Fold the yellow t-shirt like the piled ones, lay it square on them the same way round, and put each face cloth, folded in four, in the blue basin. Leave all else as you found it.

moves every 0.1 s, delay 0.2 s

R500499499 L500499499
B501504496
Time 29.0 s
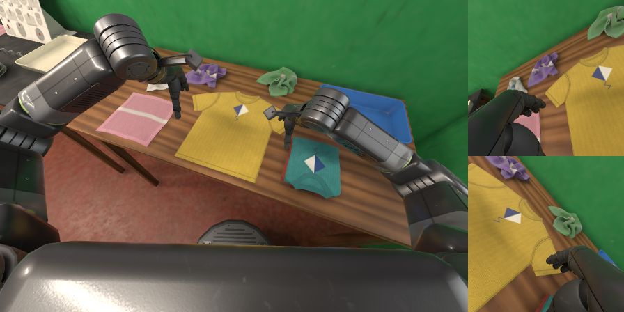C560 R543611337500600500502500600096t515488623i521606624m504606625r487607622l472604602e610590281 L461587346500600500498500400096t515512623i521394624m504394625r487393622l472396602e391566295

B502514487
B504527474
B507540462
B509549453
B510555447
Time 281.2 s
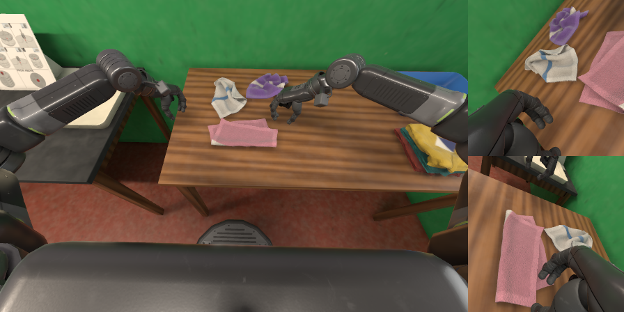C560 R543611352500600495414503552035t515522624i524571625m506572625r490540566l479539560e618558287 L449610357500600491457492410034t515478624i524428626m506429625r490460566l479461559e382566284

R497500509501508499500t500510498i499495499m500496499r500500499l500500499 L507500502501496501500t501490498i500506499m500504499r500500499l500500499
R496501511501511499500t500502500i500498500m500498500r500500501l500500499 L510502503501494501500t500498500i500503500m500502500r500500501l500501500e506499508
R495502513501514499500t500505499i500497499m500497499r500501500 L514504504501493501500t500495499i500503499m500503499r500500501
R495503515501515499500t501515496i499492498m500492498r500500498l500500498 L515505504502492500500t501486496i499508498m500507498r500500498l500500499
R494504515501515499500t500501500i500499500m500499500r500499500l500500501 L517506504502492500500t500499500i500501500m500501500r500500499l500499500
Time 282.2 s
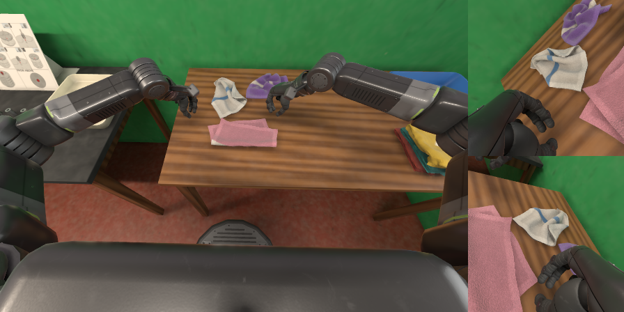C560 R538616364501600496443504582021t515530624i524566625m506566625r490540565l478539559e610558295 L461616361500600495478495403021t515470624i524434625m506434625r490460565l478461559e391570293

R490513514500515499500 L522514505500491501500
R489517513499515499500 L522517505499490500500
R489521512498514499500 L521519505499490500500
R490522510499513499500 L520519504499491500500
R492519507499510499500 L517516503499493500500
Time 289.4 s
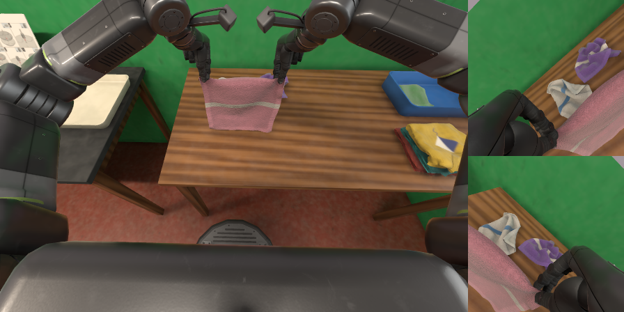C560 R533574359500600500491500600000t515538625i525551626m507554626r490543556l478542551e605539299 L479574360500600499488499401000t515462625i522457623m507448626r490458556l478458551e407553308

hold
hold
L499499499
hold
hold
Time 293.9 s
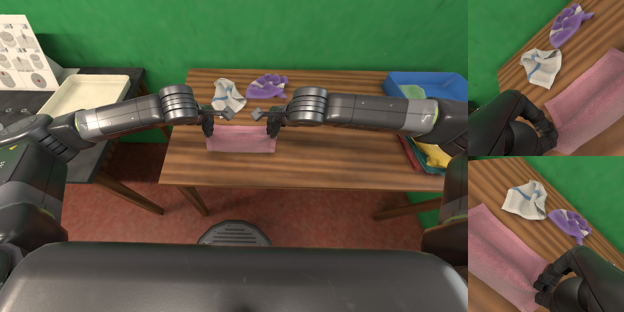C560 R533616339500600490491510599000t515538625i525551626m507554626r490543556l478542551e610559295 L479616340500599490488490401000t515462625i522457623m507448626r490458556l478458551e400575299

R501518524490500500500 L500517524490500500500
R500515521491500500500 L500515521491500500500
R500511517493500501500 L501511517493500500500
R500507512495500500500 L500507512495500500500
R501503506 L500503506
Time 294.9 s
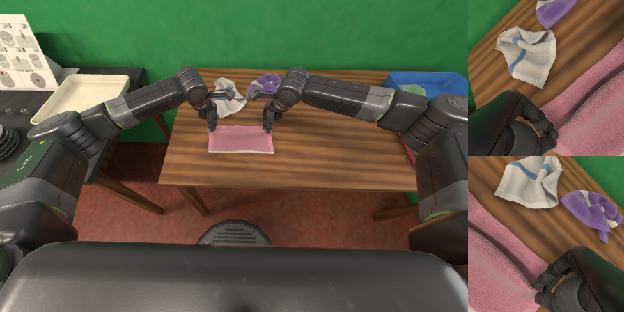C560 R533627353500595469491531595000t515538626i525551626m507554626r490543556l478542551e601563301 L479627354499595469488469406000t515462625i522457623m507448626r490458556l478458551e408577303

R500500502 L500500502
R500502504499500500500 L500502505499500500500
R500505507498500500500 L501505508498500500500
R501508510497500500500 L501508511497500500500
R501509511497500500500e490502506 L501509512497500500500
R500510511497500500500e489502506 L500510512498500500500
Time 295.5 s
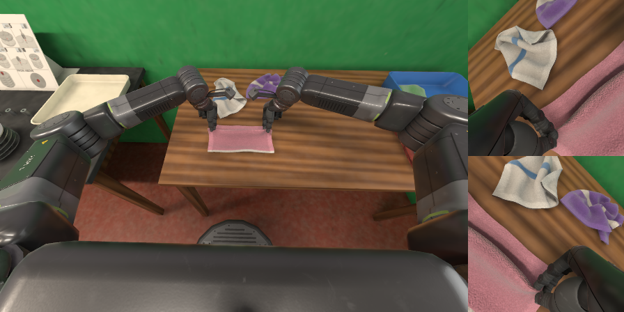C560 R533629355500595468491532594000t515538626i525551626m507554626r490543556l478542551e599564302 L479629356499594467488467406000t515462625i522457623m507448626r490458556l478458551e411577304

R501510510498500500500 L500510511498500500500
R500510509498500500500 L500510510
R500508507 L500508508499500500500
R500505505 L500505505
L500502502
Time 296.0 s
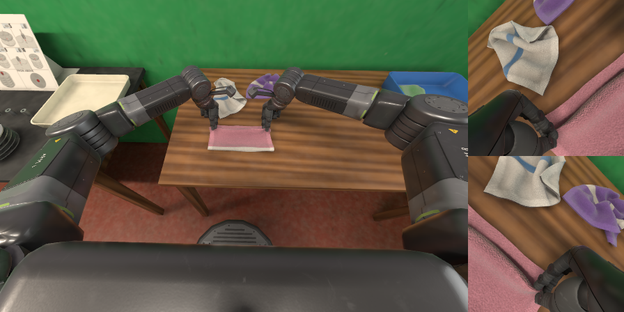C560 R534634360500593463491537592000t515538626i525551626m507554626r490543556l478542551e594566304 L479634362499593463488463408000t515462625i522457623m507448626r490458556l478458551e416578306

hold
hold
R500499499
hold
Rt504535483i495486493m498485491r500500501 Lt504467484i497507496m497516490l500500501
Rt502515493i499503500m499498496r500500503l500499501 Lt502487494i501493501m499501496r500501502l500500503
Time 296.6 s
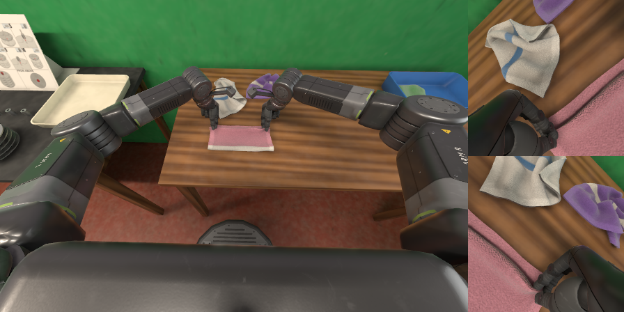C560 R534635362500593463491537593000t515538626i525551626m507554626r490543556l478542551e594566304 L479636363499593463488463408000t515462625i522457623m507448626r490458556l478458551e416579306

Rt500491499i498516500m500514499r500498508l500499504 Lt501509499i502476503m499484499r500502505l501502506
Rt498479500i498519500m502520501r500499506l501498505 Lt500520500i503476502m499484499r500502509l501503507
Rt498475500i499518499m502523502 Lt500524500i501478501m499480500l501502505
Rt499485500i499511499m501512501r500500502l500499502 Lt499514500i500481499m499489500r500500504l501501503
Rt500496500m501504501r500500502l500500502 Lt500504500i499484499m500495501r500500502
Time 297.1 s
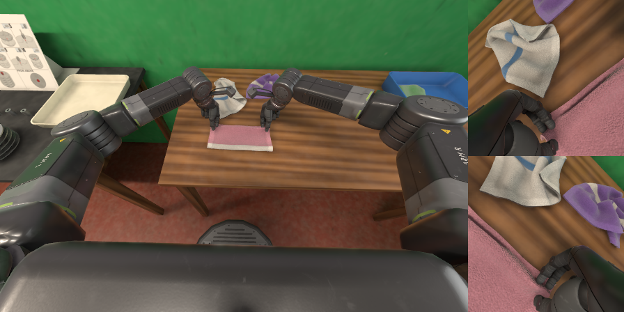C560 R534636362500593463491537593024t515528625i525567626m506567625r490541563l478540555e594566304 L479636363499593463488463408023t515472625i524436625m506433625r490460563l478461557e416579306

Ri499501500m500499500r500500502 Lt500499500l500500501
Rr500500502 Li500492500m500502500
Rr500499501l500500502 Li500495501
Rr500499501 Li500496501
Li501498501
Li501498501m501501500
Rl501499501 Li501499501
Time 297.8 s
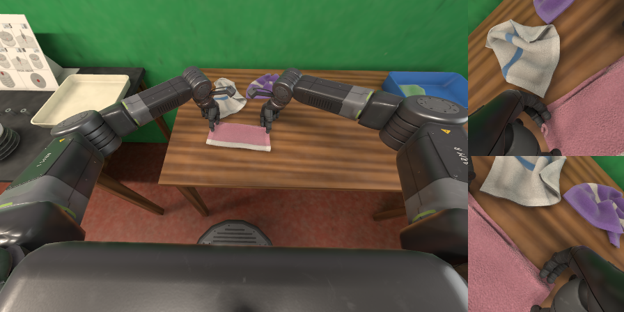C560 R534635362500593463491537593040t515519625i524574625m507574625r490540566l478540559e594566304 L479635363499593463488463408041t515480624i523422625m506426625r490460566l478461560e416579306

R500496499 L500498499i501500501
R500493500501500500500 L500494499
R501487501502500500500 L500488500502500500500i500501501e497492502
R501483501503500500500 L499483501503500500500
R501480501504500500500 L499481501504500500500i500503500m499500500
R500481500504500500500 L499482500503500500500
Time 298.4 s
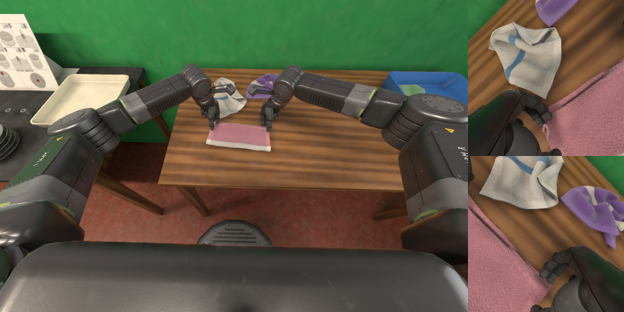C560 R534631362500594465491535593040t515519625i524574625m507574625r490540566l479539560e595564304 L479632364499594465488465407040t515480624i524423626m507427625r490460566l478461560e415576306

R500485501 L499485501503500500500
R500489501502500500500 L499489500
L500494500
hold
hold
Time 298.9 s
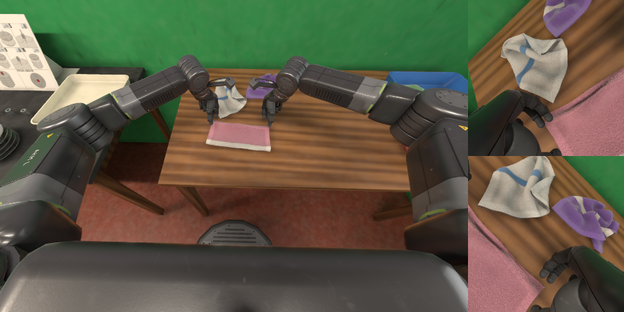C560 R534625363500595469491531595040t515519625i524574625m507574625r490540566l479539560e597562304 L478626364499595469488469406039t515480624i524426626m506427625r490460566l478461560e413574307

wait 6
R500497498501498501500t500495500i500505500m500505500 L497497498501500500500
R499495497502495501500t500490500i500510500m500510500 L494495497502501500500
R498493496503491502500 L489492497504502500500
R496492496504488503500 L486491496505503499500
R496492495505486503500 L483489496505503499500
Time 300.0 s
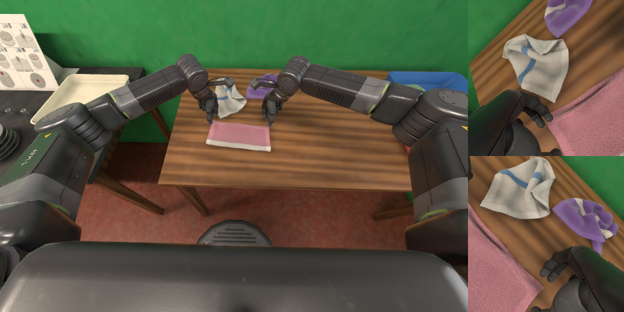C560 R534625363500596471486529595052t515513625i524581625m507581625r490540566l479539560e598561302 L477625364499595470487470405039t515480624i524426626m506427625r490460566l478461560e411573305

R495492494506485503500e509497495 L482489495505503499500
R493493494506484504500 L482489495505503499500
R493493494505484504500 L483489494505503499500
R492495494505484504500 L483489494506503499500
R492496494506484503500 L484490495506504499500
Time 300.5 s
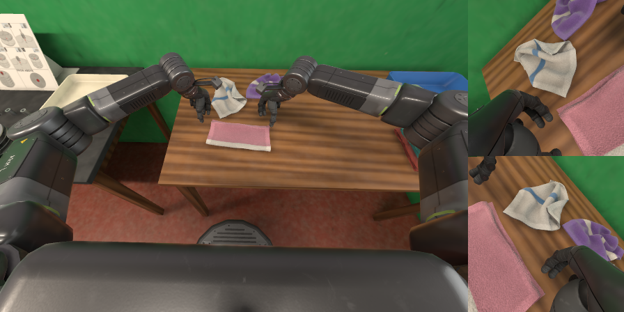C560 R531621361501598479461519590059t515510625i524584625m507584625r490540566l479539560e603561300 L469620363499598479482479404039t515480624i524426626m506427625r490460566l478461560e401572300

R491498493505484503500 L485491495505504500500
R490498493504484503500 L486491494504504500500
R489499493504483502500 L487491494504503500500
R487500492504483501500 L487491493504503499500
R484500492504483501500 L488492493504504499500
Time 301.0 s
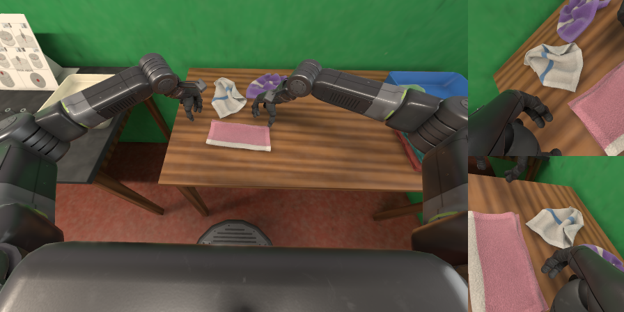C560 R527620358500599488437510577059t515510625i524584625m507584625r490540566l479539560e605563298 L461616361499599488476488404039t515480624i524426626m506427625r490460566l478461560e392571294

R483501491503483501500 L488492492504504500500
R483501492503483502500e493502504 L488493493503504500500e487493489
R483501493503483502500 L489493493503503500500
R484502494504483501500 L489492494503504500500
R484503494504483501500 L491492495504504499500
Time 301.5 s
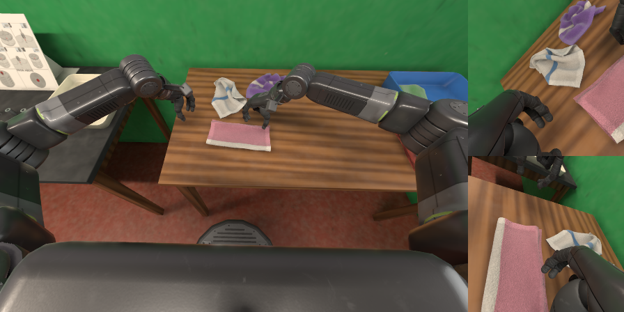C560 R519621355501600494417504556059t515510625i524584625m507584625r490540566l479539560e602564300 L455612358499600494470494405039t515480624i524426626m506427625r490460566l478461560e385568288

R485504495503483501500 L490492497503504499500
R486506497503483501500 L491492497503503500500
R488511498502484501500 L492492498502503500500
R490516499501486501500 L493492499501503500500
R493517499500489500500 L496493500
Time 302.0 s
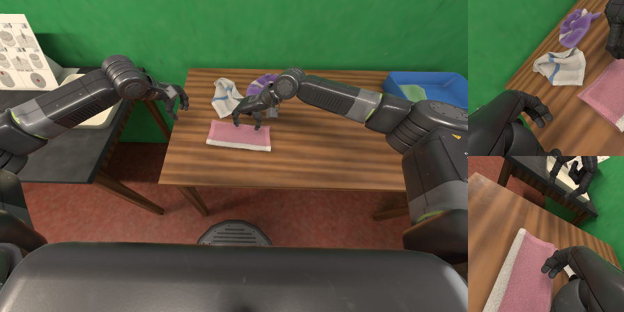C560 R511624354500600500404500529059t515510625i524584625m507584625r490540566l479539560e596569303 L451609357500600500464500407039t515480624i524426626m506427625r490460566l478461560e381567283

R495513500500492500500 L497494500500501500500
R498507499500495500500
hold
R501499499
hold
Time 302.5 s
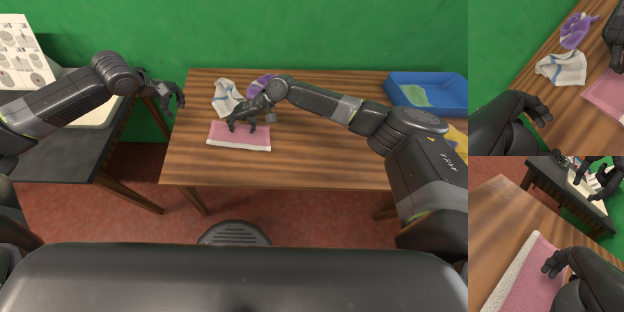C560 R508630353500600500401500514059t515510625i524584625m507584625r490540566l479539560e592573304 L449607357500600500461500408039t515480624i524426626m506427625r490460566l478461560e380566282

hold
hold
hold
R502499499
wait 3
R501501500
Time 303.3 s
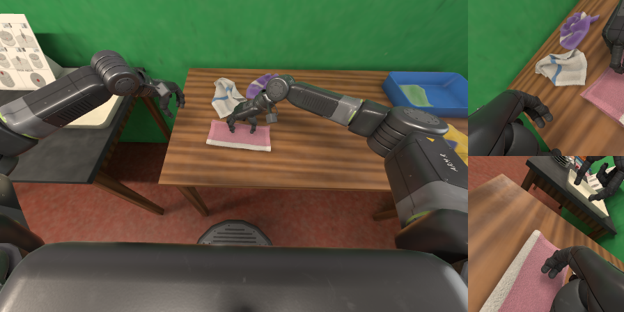C560 R508630354500600500401500514059t515510625i524584625m507584625r490540566l479539560e592573304 L449607357500600500461500408039t515480624i524426626m506427625r490460566l478461560e380566282

R501504500
R500509499
R500512499
R500514499
R501513499e498504500
R501510498
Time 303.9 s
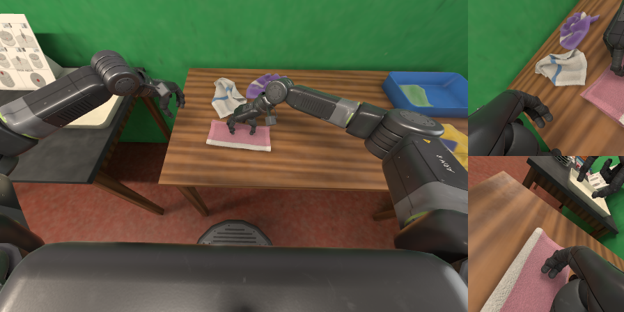C560 R508634354500600500401500514059t515510625i524584625m507584625r490540566l479539560e591575303 L449607357500600500461500408039t515480624i524426626m506427625r490460566l478461560e380566282

R501506499
hold
R501503499 L501499499
hold
hold
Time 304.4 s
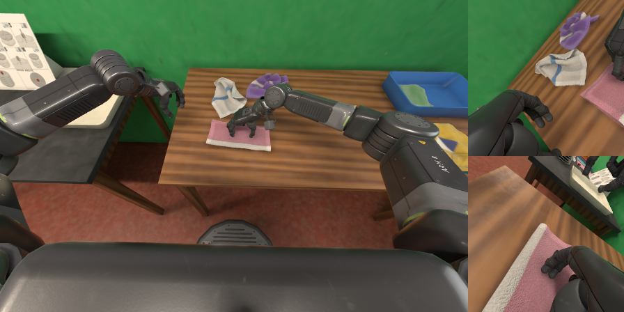C560 R508638354500600500401500514059t515509625i524584625m507583625r490540566l479539560e591576304 L449606357500600500461500408039t515480624i524426626m506427625r490460566l478461560e380566282

Rm499501500
Rt500506500i500495500m500495500
hold
Rt500505500i500495500
Rt500504500i500495500m500495500
Rt500504500i500495500m500495500
Ri500495500
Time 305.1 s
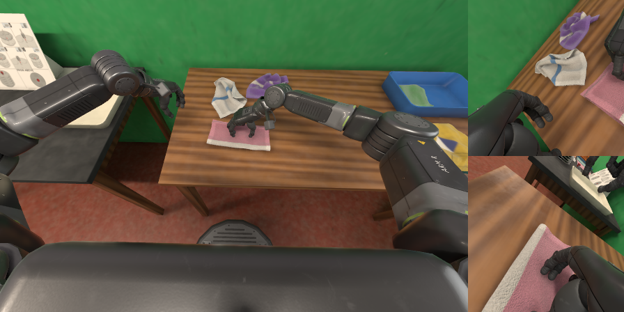C560 R508638354500600500401500514053t515512625i524580625m507580625r490540566l479539560e591576304 L449607357500600500461500408039t515480624i524426626m506427625r490460566l478461560e380566282

Rt500505500i500495500m500495500
Ri500495500m500495500
Rt500505500i500495500
Rt500505500i500495500m500496500
Rt500505500i500495500m500496500
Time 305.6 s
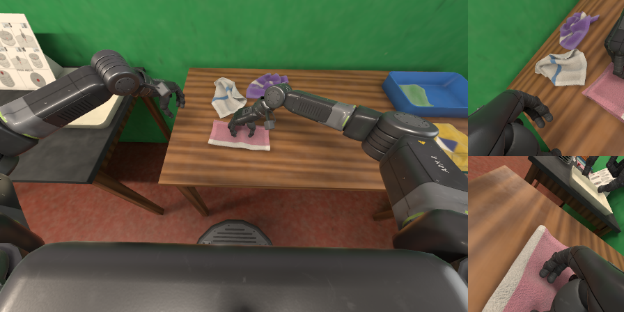C560 R508638354500600500401500514045t515514625i524574625m507573625r490540566l479539560e590576304 L449607357500600500461500408039t515480624i524426626m506427625r490460566l478461560e380566282

Rt500506500i500495500m500496501
Rt500506500i500494500m500496501
Rt500507500i500494500m500495500
Rt500507500i500494500m500494500
Rt500507500i500494500m500494500
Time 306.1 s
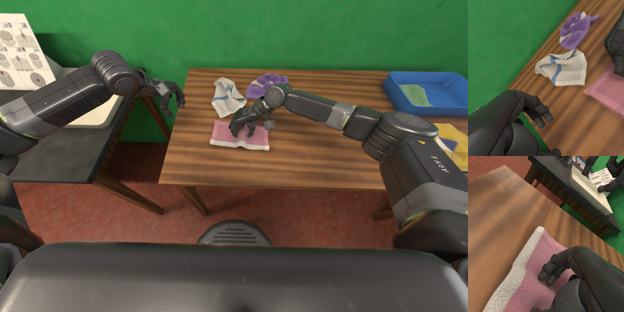C560 R508637354500600500401500514035t515518625i524567626m507568626r490540566l479539560e590576304 L449607357500600500461500408039t515480624i524426626m506427625r490460566l478461560e380566282

Rt501508500i500494500m500495500
Rt501508500i500493500m500494500
Rt501509499i499493499m500494499
Rt500509499i499493499m500494500
Rt500509499i500493500m500494500
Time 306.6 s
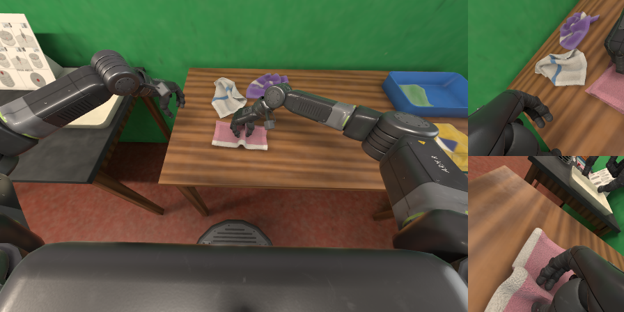C560 R508637354500600500401500514019t515525625i524559626m507560626r490540566l479539560e590576304 L449607357500600500461500408039t515480624i524426626m506427625r490460566l478461560e380566282

Rt500505499
Rt500502500i500493499m499494500
Rt500502499m499493499
Ri499497499m499493499
Rt501511497i498495498m500496497
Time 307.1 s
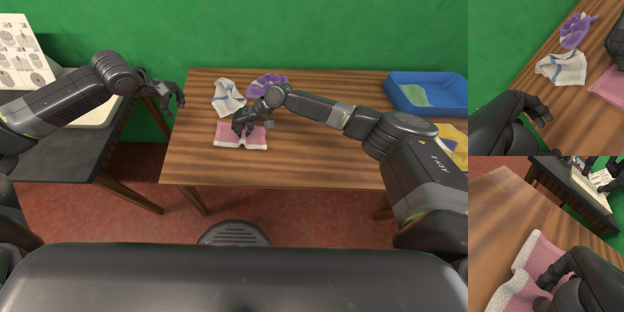C560 R508637354500600500401500514010t515527625i525551626m507554626r490540566l479539560e590576304 L449607357500600500461500408039t515480624i524426626m506427625r490460566l478461560e380566282

Rt502525493i496489496m499491494r500500498l500500498
Rt504537486i495484493m498486491r500500497l501500497
Rt505540483i495483492m498484491
Rt505539483r500500497l501501497
Rr500500497
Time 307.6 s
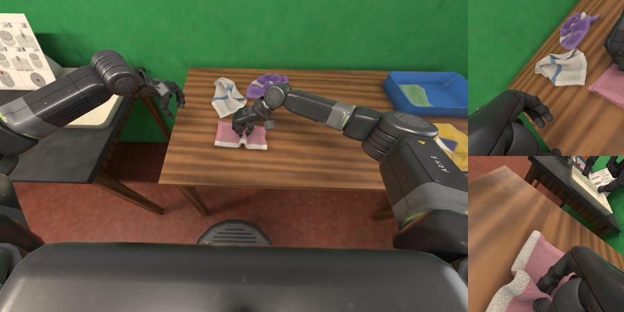C560 R508638354500600500401500514005t514530625i523548625m508551625r490540564l479539558e590576304 L449607357500600500461500408039t515480624i524426626m506427625r490460566l478461560e380566282

Rt505539482i494482491m497483490l500500498
Rr500500497l500500498
R502501499l500500498
R502495499t505539482m497482489r500501497l500501498
R501487499l500501498
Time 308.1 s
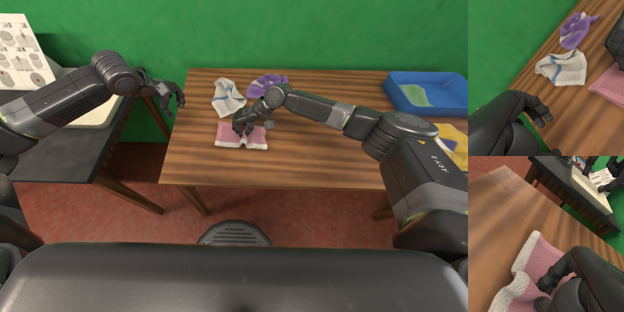C560 R508637354500600500401500514004t514531625i524548625m507551625r490540560l479540554e590576304 L449607357500600500461500408039t515480624i524426626m506427625r490460566l478461560e380566282

R501476499r500501498
R501466499t505540482l500501498
R501459499r499501499
R501457499r499501499l500501499e505478503
R501459499m497481489e504477503
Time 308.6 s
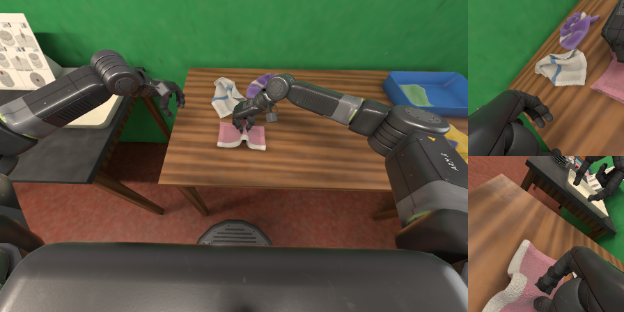C560 R508626354500600500401500514004t514531625i524548625m507551626r490541557l478541551e593570304 L449607357500600500461500408039t515480624i524426626m506427625r490460566l478461560e380566282

R500461499r500501499
R500466499r500502499
R501469499500502500500
R504473499500507500500
R507474501500513500500
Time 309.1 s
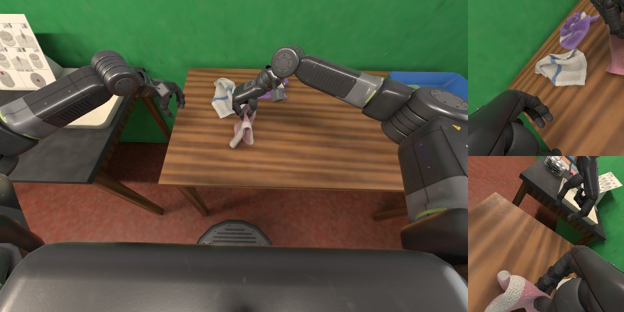C560 R508608354500600500401500515003t514531625i524548625m506551626r490543556l478542551e594561305 L449607357500600500461500408039t515480624i524426626m506427625r490460566l478461560e380566282

R512475502500516501500
R516476504500517500500
R521477505500517500500
R524479506500517500500e517484490
R526482506500517500500e517485489
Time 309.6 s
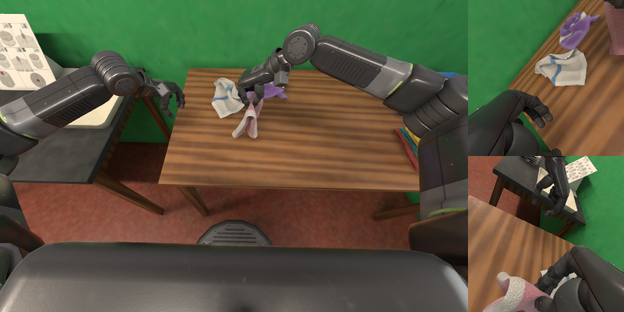C560 R514596356500600500408500540003t513531625i524547625m506551626r490543556l478542551e600554303 L449607357500600500461500408039t515480624i524426626m506427625r490460566l478461560e380566282

R528483507500517500500
R528485507500517500500
R527488507500517500500 L501499499
R525492506500517500500
R523495506500517500500
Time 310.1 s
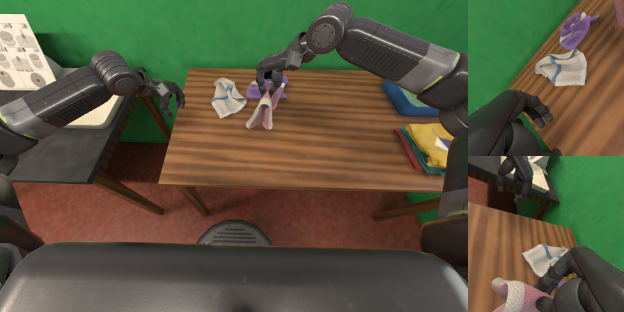C560 R527589359500600500424500565002t511532624i524547625m506551626r490543556l478542551e608549297 L449607357500600500461500408039t515480624i524426626m506427625r490460566l478461560e380566282

R522497506500517500500
R520497505500516500500
R521497505500517499500
R521498505500517499500e506494494
R521498505500517500500e506495494
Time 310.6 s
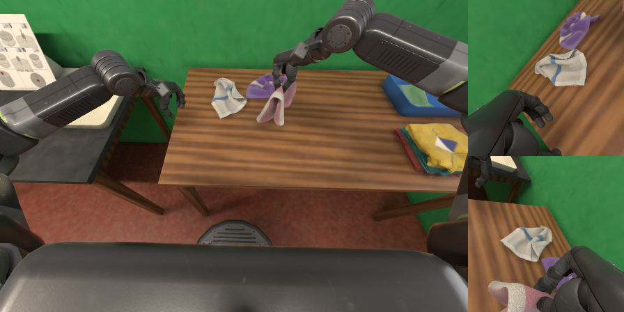C560 R538587363500600500446500584002t510532624i524546624m507551626r490543556l478542551e613547293 L449607357500600500461500408039t515480624i524426626m506427625r490460566l478461560e380566282

R521498505500517500500i494485492e506497494
R521498505500517500500e504498496
R521497505500517500500e504498496
R521498505500517500500e503498497
R520498505500517499500e502496497
